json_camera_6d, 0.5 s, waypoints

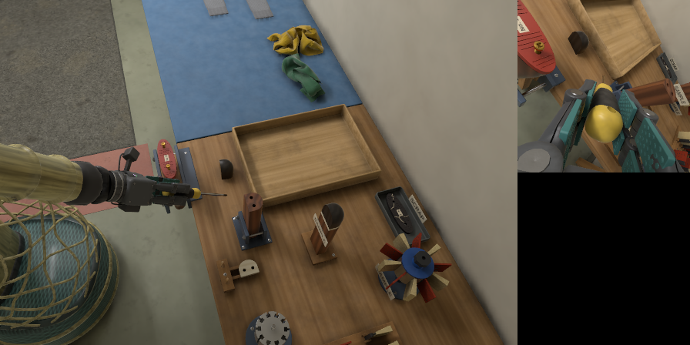R -195 45 914, 64 11 76, 72 25 -64, 31. Base. Camera 983, 5 -53 -85
{"arm": {"position": [-0.195, 0.045, 0.914], "rotation": [0.262, -0.961, -0.085, 0.724, 0.254, -0.641], "gripper": 0.031}, "base": [0.000, 0.000, 0.000]}

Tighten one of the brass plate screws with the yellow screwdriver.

{"arm": {"position": [-0.192, 0.004, 0.849], "rotation": [-0.396, -0.793, 0.463, 0.840, -0.517, -0.168], "gripper": 0.000}, "base": [-0.001, 0.000, 0.000]}
